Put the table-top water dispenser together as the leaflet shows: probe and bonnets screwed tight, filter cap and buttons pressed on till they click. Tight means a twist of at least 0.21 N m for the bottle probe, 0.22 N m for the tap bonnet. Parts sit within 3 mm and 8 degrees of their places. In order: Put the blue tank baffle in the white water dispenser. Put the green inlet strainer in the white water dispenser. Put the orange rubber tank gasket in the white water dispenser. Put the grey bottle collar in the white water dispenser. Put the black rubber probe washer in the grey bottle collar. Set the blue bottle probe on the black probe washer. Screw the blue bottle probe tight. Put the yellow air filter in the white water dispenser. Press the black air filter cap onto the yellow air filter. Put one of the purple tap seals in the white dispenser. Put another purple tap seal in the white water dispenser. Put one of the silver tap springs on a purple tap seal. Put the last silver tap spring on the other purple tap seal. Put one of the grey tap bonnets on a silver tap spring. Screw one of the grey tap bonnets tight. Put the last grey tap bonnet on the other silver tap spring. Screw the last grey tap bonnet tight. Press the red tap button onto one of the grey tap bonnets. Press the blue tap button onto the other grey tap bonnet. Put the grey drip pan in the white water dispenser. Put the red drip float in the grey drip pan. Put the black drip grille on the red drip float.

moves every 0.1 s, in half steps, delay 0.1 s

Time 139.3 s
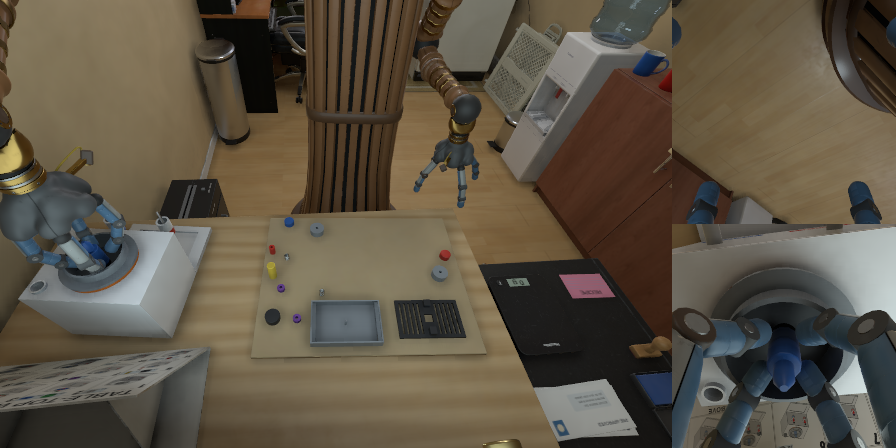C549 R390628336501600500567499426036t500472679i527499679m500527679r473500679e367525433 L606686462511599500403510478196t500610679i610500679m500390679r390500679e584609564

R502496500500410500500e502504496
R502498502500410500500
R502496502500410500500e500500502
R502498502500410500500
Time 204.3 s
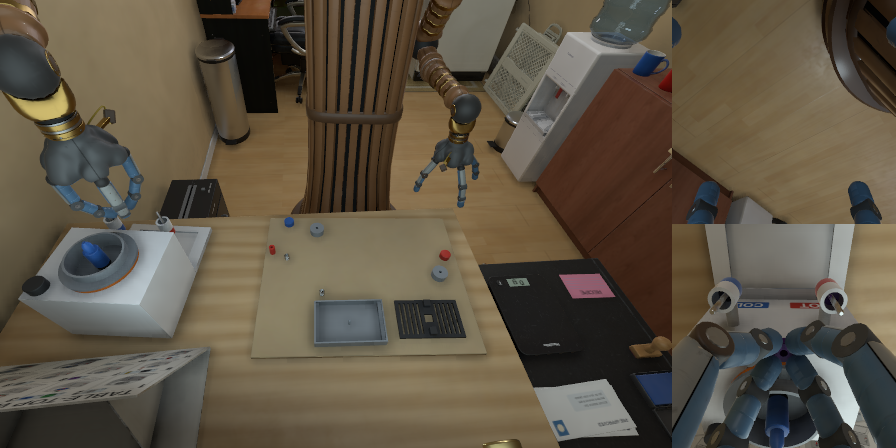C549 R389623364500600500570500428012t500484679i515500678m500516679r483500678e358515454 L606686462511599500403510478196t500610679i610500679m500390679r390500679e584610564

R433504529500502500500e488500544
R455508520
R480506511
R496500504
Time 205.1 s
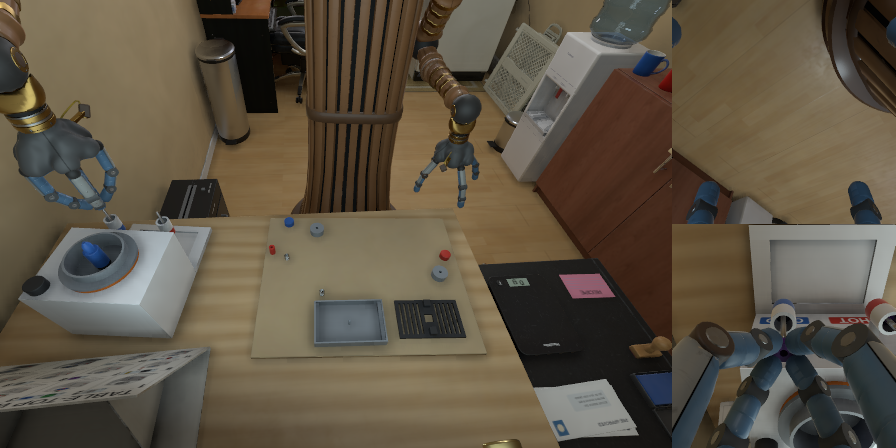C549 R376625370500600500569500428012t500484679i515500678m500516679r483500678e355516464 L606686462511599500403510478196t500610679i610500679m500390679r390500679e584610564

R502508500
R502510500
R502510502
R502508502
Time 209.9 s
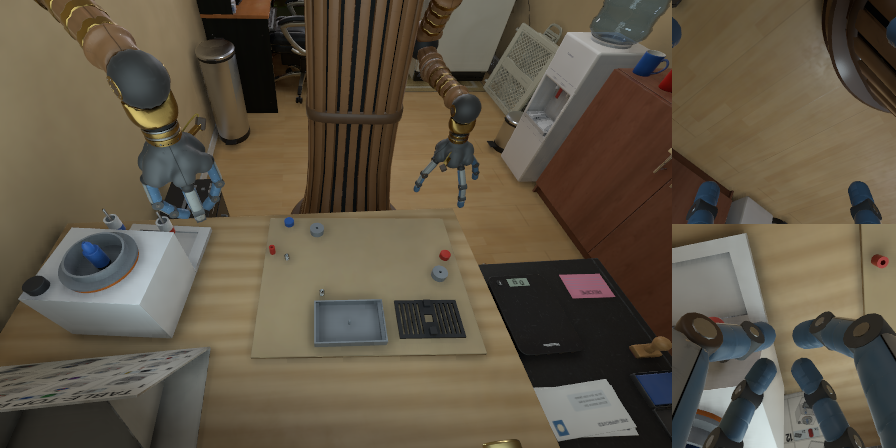C549 R431630369499600500554500416027t500476679i524500678m500523679r477500679e363519440 L606686462511599500403510478196t500610679i610500679m500390679r390500679e584610564

R596534500500510498500e537540437
R596540502500510500500e543546436
R596542502498510500500e545550438 Le502500500
R592546502498510500500e548552442
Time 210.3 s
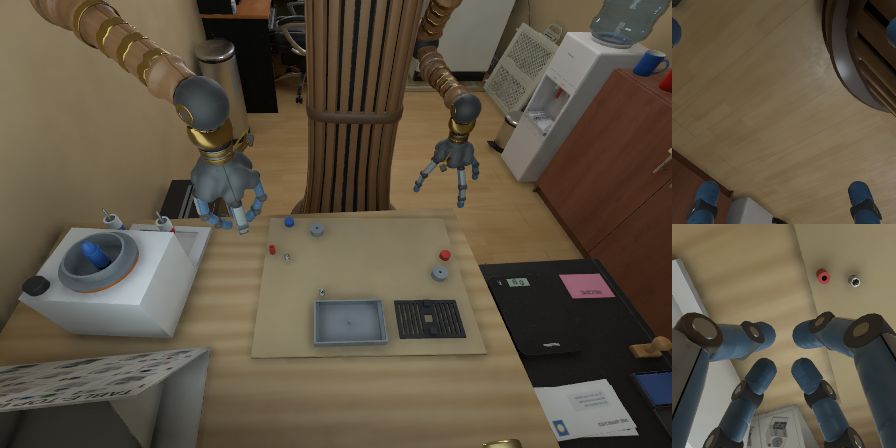C549 R452638369500600501547501412027t500476679i524500678m500523679r477500679e372528425 L606685462511599500403510478196t500610679i610500679m500390679r390500679e584609564

R588552502500510500500e550558446
R578552501500508500500e550552452
R566556503498506498500e546548462
R544552502e533544477
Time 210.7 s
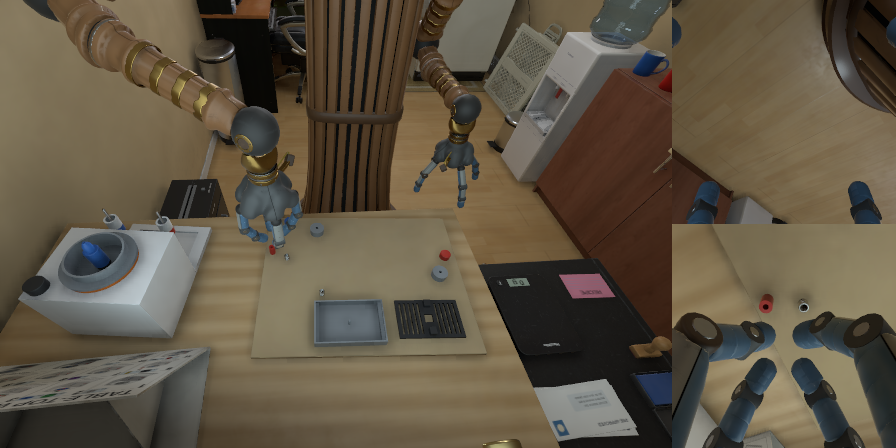C549 R470651369499600501541501409027t500476679i524500678m500523679r477500679e384540412 L606686462511599500403510478196t500610679i610500679m500390679r390500679e584609564

R522540501
R508522502
hold
hold
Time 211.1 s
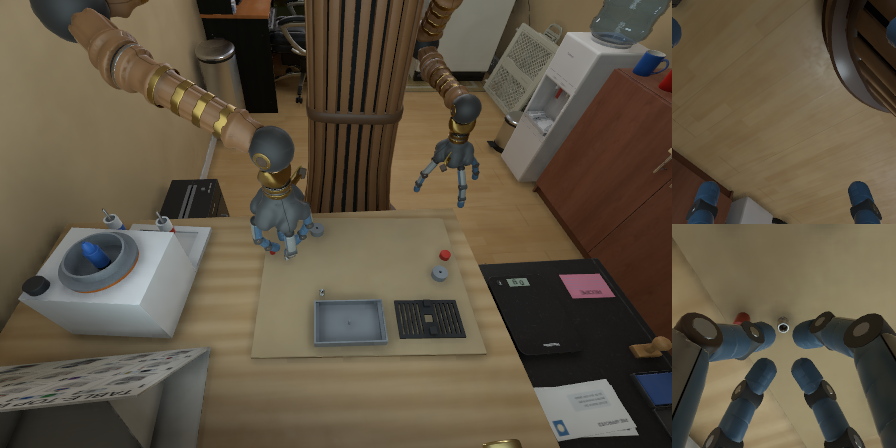C549 R475658369500600500540500408027t500476679i524500678m500523679r477500679e388547409 L606686462511599500403510478196t500610679i610500679m500390679r390500679e584610565

R502498502
R502500502
R502512502
R500528500
R500540500
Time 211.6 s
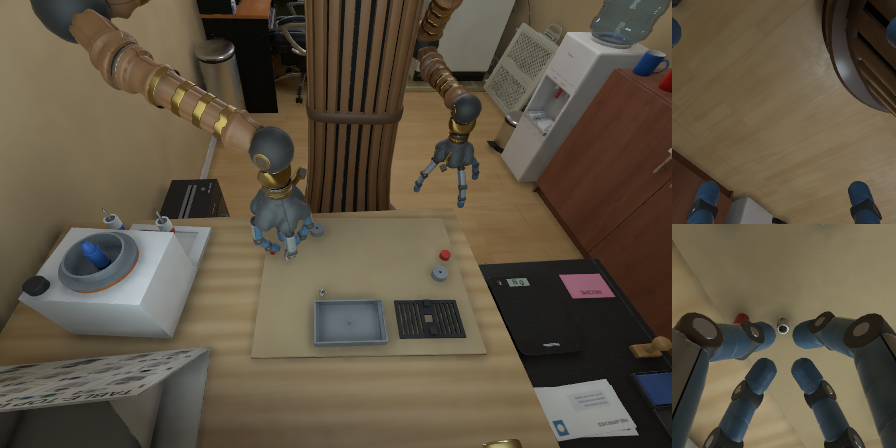C549 R475660369500600500540500408027t500476679i524500678m500523679r477500679e388548409 L606686462511599500403510478196t500610679i610500679m500390679r390500679e584610564

R500544502
R502540504e512520496
R502528502
R502514502
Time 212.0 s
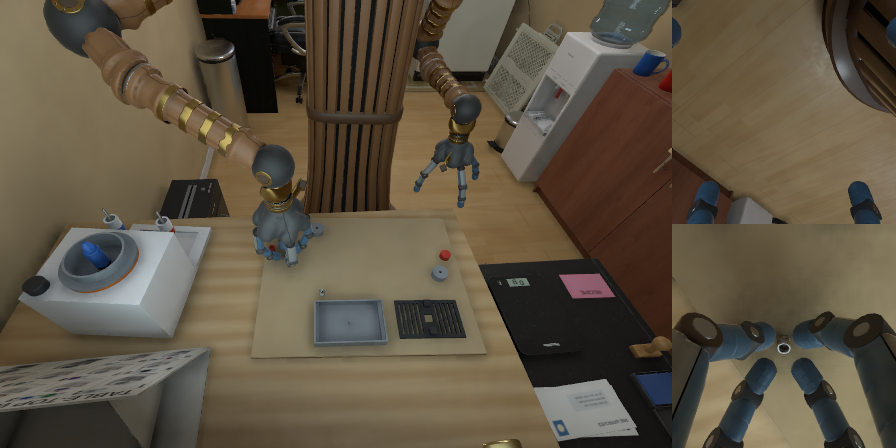C549 R475669369500600500540500409027t500476679i524500678m500523679r477500679e390553409 L606686462511599500403510478196t500610679i610500679m500390679r390500679e584610564

hold
hold
Rt500503500i498500500m500497500r502500500
Rt500505500i496500500m500495500r504500500
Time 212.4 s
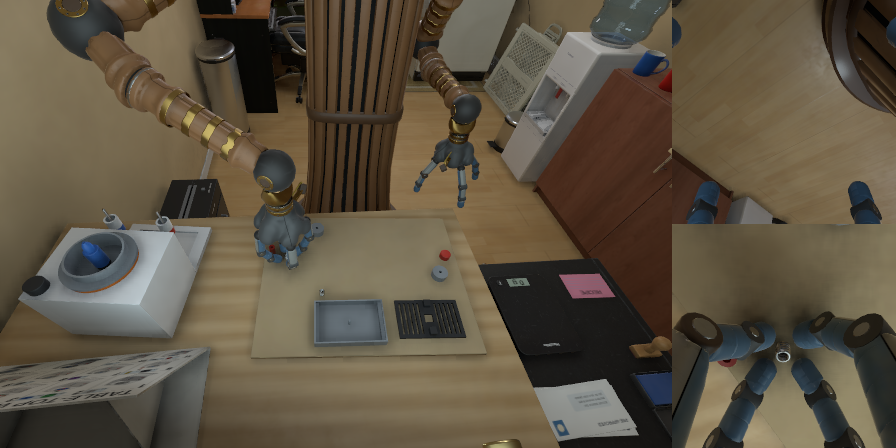C549 R475671369500600500540500408027t500476679i524500678m500523679r477500679e391554409 L606686462511599500403510478196t500610679i610500679m500390679r390500679e584609564

Rt500505500m500495500r504500500
Rt500505500i496500500m500494500r505500500
Rt500505500i496500500m500494500r505500500
Rt500505500i496500500m500494500r505500500
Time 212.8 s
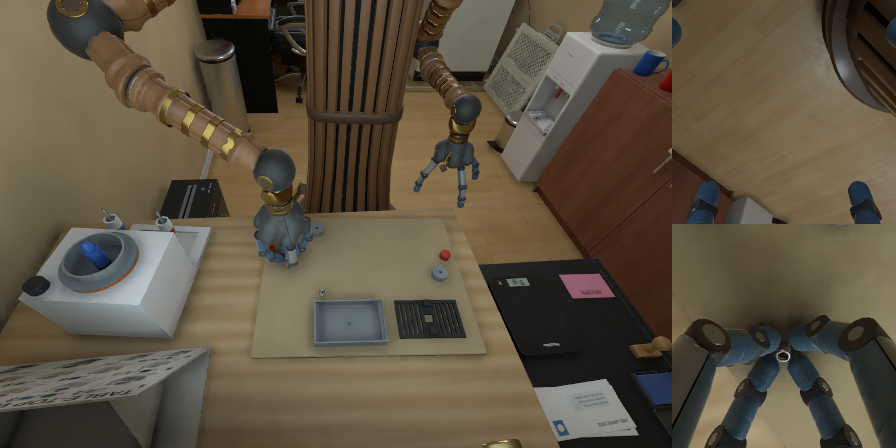C549 R475671369500600500540500408016t500483679i520500679m500518679r481500679e391554409 L606686462511599500403510478196t500610679i610500679m500390679r390500679e584609564

Rt500505500i495500500m500494499r505500500
Rt500500499i495500500m500499499r505500500
Rt500500499i495500500r500500499
Ri495500500
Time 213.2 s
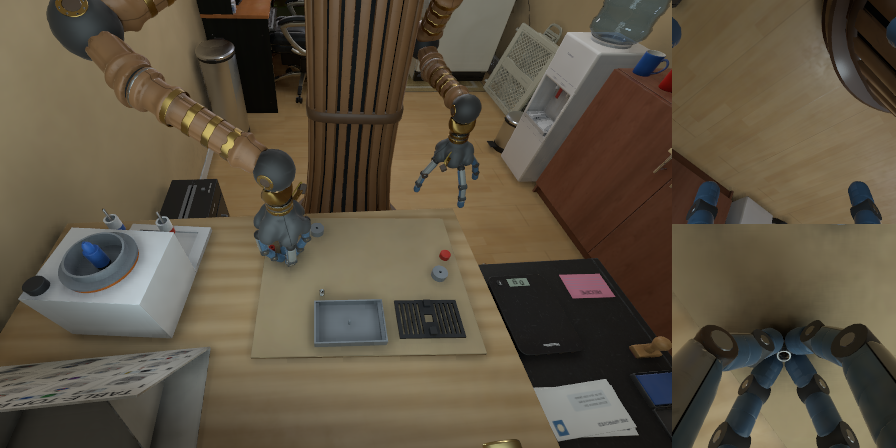C549 R475671369500600500540500408011t500485679i515500679m500515680r485500680e391554409 L606686462511599500403510478196t500610679i610500679m500390679r390500679e584609564

Rt500505498i496500497m500493497r506500497
Rt500508497i493500495m500489495r511500495
Rt500506498i496500496m500491496r510500496
Ri495500497
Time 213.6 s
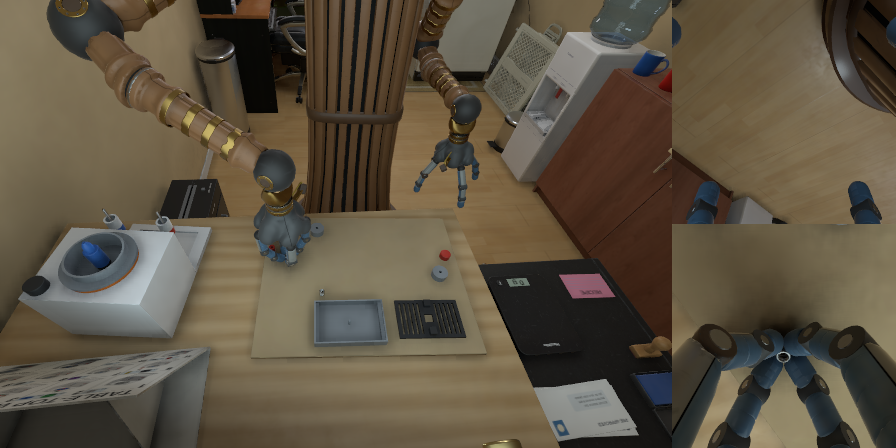C549 R475671369500600500540500408009t500486679i514500678m500514679r485500679e391554409 L606686462511599500403510478196t500610679i610500679m500390679r390500679e584609564

hold
hold
R496480502
R488460502
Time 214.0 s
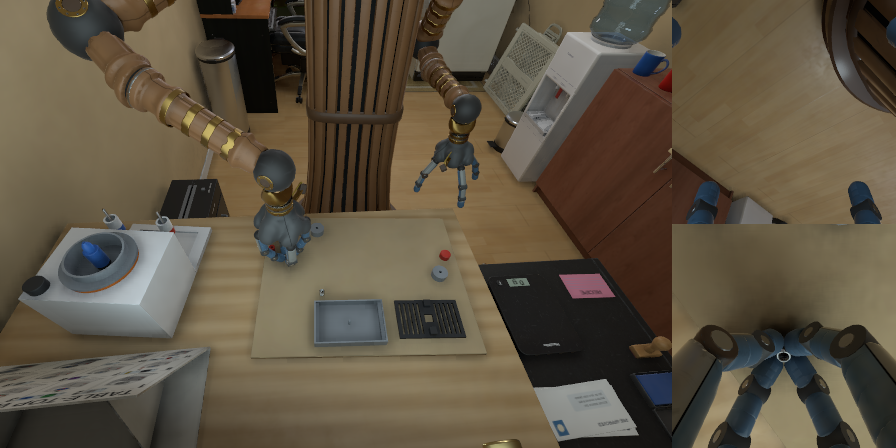C549 R475671369500600500540500409009t500486679i514500678m500514679r485500679e391554409 L606686462511599500403510478196t500610679i610500679m500390679r390500679e584609564

R470446501500496502500
R450438502500490500500
R434434501500488500500e453436532
R424436503502488500500t500506497i493500497m499491496r509500496e453430536
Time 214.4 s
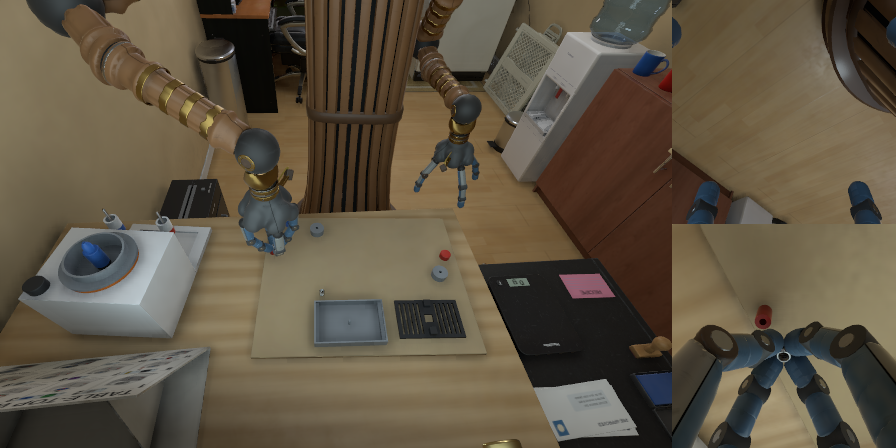C549 R466658368500600499545499411009t500486679i514500678m500514679r485500679e384546413 L606686462510599500403510478196t500610679i610500679m500390679r390500679e584609564

R420438503502486500500t500507496i493500496m499490495r510500495
R418440501502486500500i492500496
R418442501500488500500m500490495r509501495
R416444503500488502500e462444553
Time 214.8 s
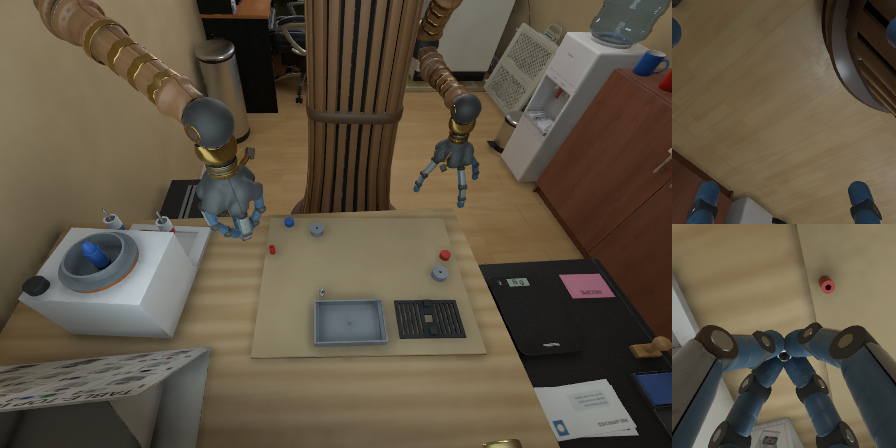C549 R448645368500600500554499416007t500487679i513500678m500514679r487499679e373532423 L606686462511599500403510478196t500610679i610500679m500390679r390500679e584609564

R416446503502486502500e466442553
R416448501502486500500e468450557
R412450500500488500500e474456555
R412452502500488500500e474460559
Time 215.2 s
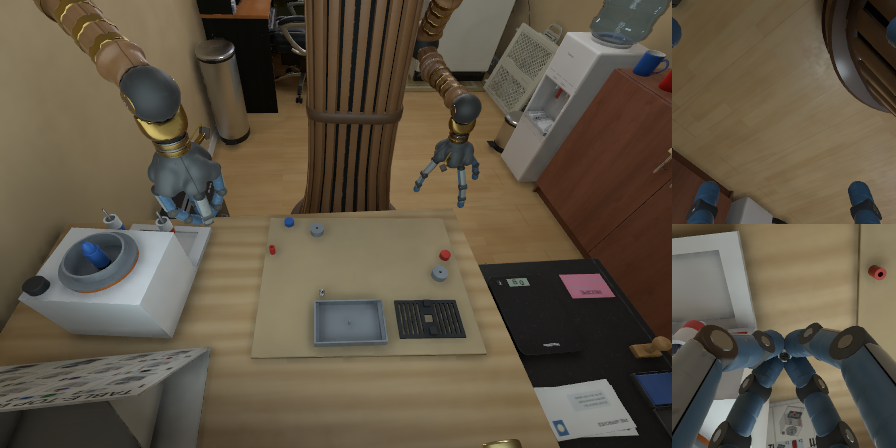C549 R428633369500600500562500422008t500487679i513500678m499514679r486500679e365520436 L606686462511599500403510478196t500610679i610500679m500390679r390500679e584610564

R416456503500488500500e480468551
R422464503500490502500e484472545
R440480502500494502500i492498495r509502495
R458492500
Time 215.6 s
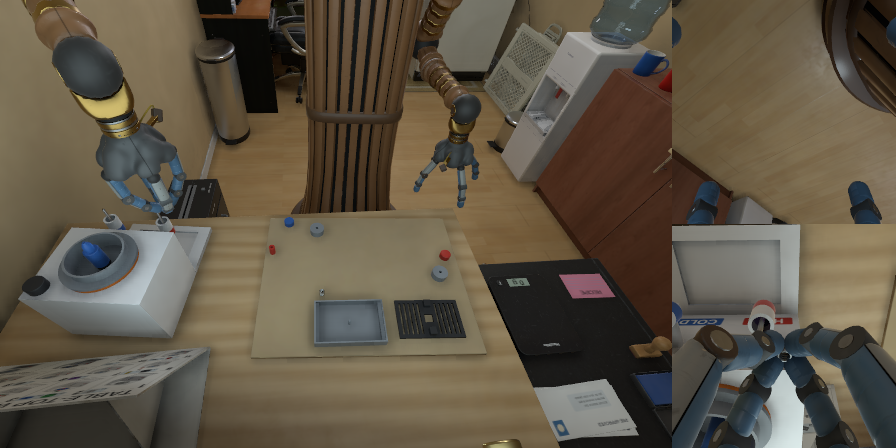C549 R410625369500600500569499427008t500487679i514500678m499514679r486500679e360512449 L606686462511599500403510478196t500610679i610500679m500390679r390500679e584609564

R478496501t500505498i493498496m501491495r507502496
Rt500504498i495499497m501492496r506502497
hold
hold
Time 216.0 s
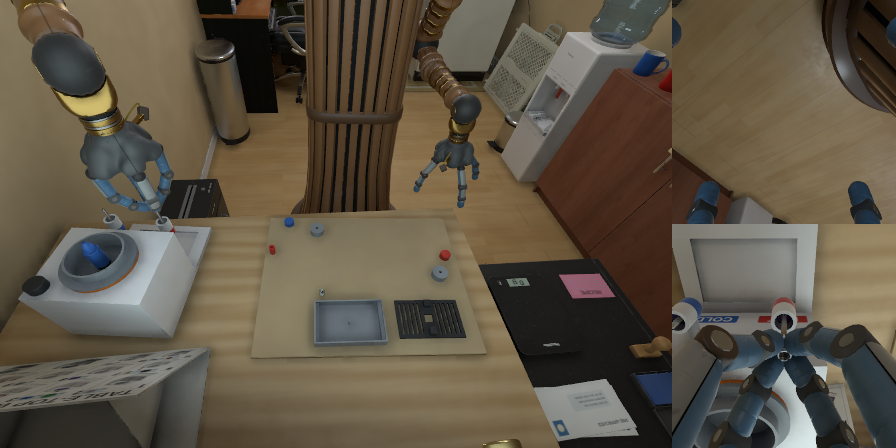C549 R405624369500600500569500427008t500486679i514500678m500514679r486500679e359512452 L606686462511599500403510478196t500610679i610500679m500390679r390500679e584610564

R502502502i494499497
R502506502
R502508502
R502508502
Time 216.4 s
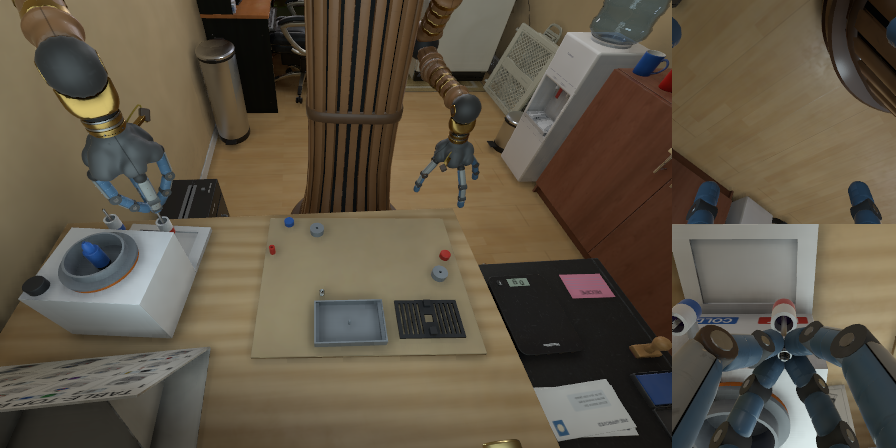C549 R405626369500600500569500427008t500486679i514500678m500514679r486501679e359512452 L606686462511599500403510478196t500610679i610500679m500390679r390500679e584610564

R502508502
R502508502
R502510502
R504510502
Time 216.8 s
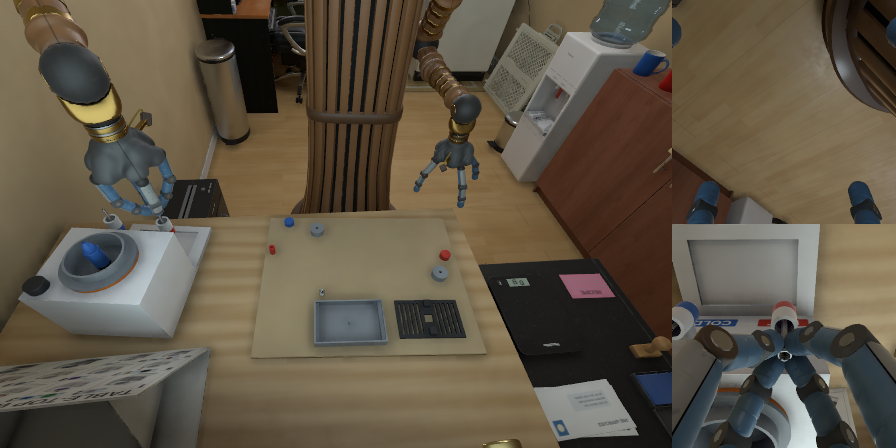C549 R405628369500600500569500427008t500486679i515500678m500514679r486501679e359514451 L606686462511599500403510478196t500610679i610500679m500390679r390500679e584610564

R504508502
R502506502r506500498
R502504502
hold
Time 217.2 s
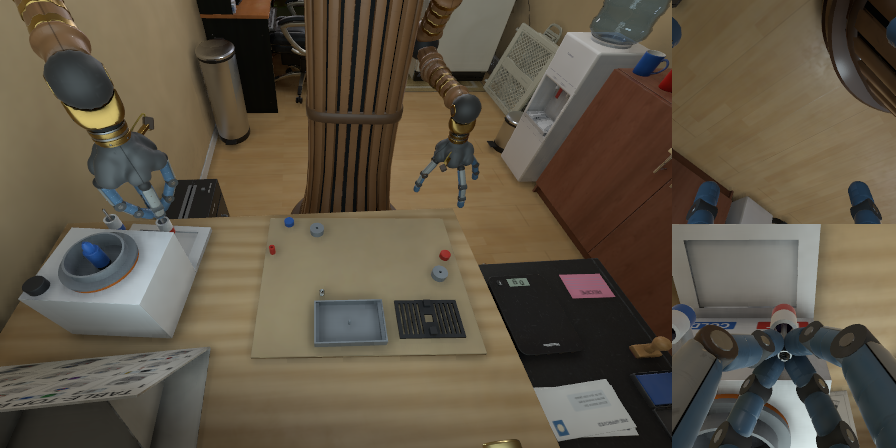C549 R405630369500600500569500427008t500486679i514500678m500514679r486501679e359516451 L606686462511599500403510478196t500610679i610500679m500390679r390500679e584610564

hold
R502508502e502502494
R502520502e502510492
R502524502e502516492
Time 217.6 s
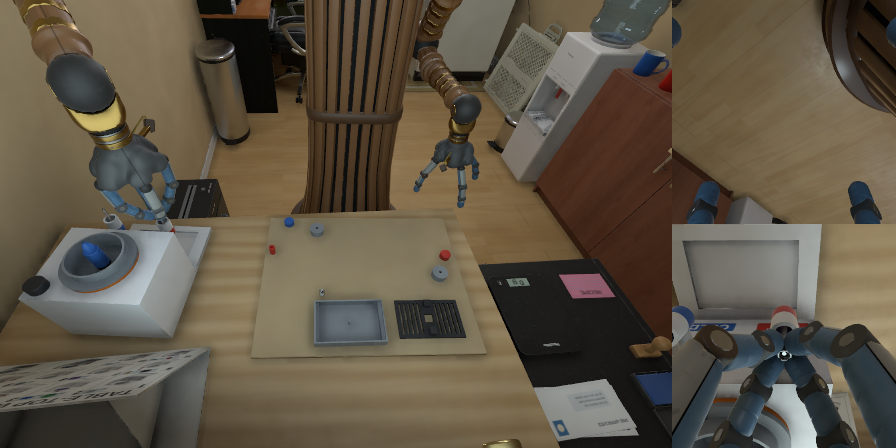C549 R405632369500600500569500427008t500486679i515499678m500514679r486500680e359516450 L606686462511599500403510478196t500610679i610500679m500390679r390500679e584610564

R502522502
R502512502
R502502502500500500500
hold
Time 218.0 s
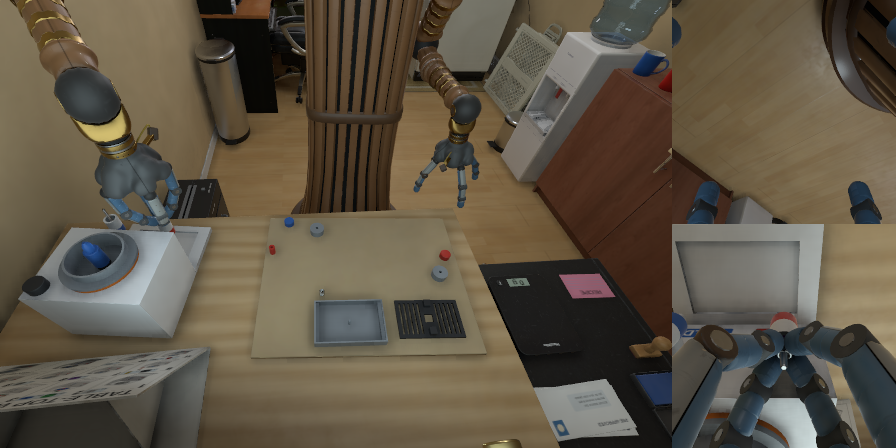C549 R405636369500600500569500427008t500486679i515499678m500514679r486500680e359519449 L606686462511599500403510478196t500610679i610500679m500390679r390500679e584610564

hold
Rt500502499i497500499m500496498r503500498
Rt500501500i499500500m500499500r501500500
Rt500499500i501500500m500501500r499500500
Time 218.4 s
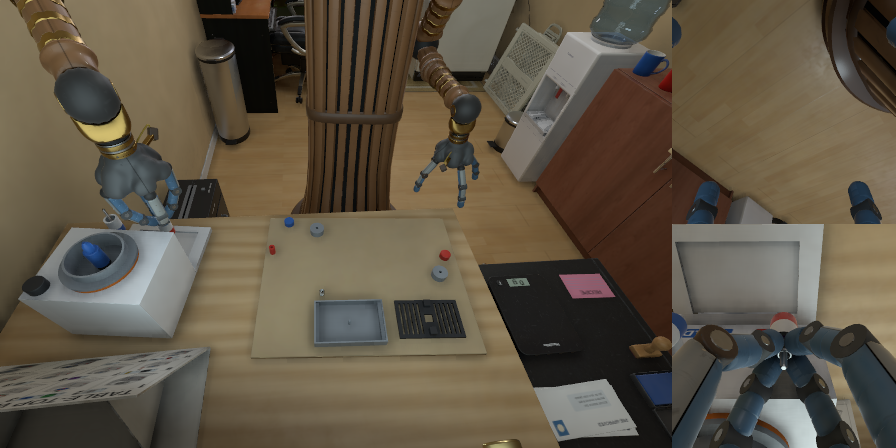C549 R405636369500600500569500427009t500486679i515499679m500514680r486500680e359519449 L606686462511599500403510478196t500610679i610500679m500390679r390500679e584610564

Rt500498500i502500500m500502500r498500500
Rt500498499i502500499m500502499r497500499
Rt500497500i503500500m500503500r497500500
Rt500496500i504500500m500505500r495500500
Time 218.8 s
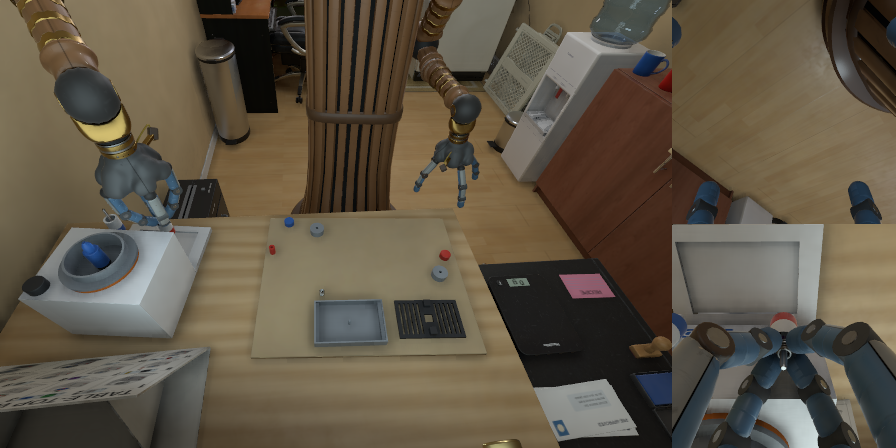C549 R405636369500600500569500427013t500483679i517500678m500516679r484500679e359519449 L606686462511599500403510478196t500610679i610500679m500390679r390500679e584610564

Rt500497500i503500501m500504500r496500500
hold
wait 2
R502496502
hold
